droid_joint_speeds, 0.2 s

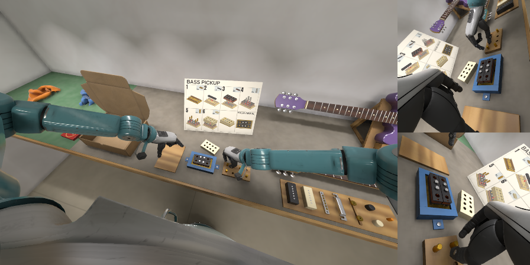R joints 79 24 -121 95 29 -32 67, 443 -35 861, 0 0 -100, 70 71 0, 11, tips 15 28 124, 15 65 125, 7 43 74. L joints 86 67 -119 119 48 -27 30, 393 233 934, 1 0 -100, -71 70 0, 68, tips 15 10 124, 15 -103 125, 6 -43 74. Torso joints 403. Base. Head 16 50. Camera 113 21 1455, 61 18 -77, 27 -96 0

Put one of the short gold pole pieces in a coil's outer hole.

[-0.09, -0.02, 0.02, -0.10, -0.06, 0.04, -0.01, 0.96, 0.000, 0.015, 0.000, 0.000, -0.010, 0.000, 0.000, 0.000, 0.000, 0.00, 0.00, 0.00, 0.00, 0.00, 0.00, 0.00, 0.29, 0.000, 0.000, 0.000, 0.000, 0.000, 0.000, 0.000, 0.000, 0.000, 0.000, 0.000, 0.000, 0.00, 0.00, 0.00]
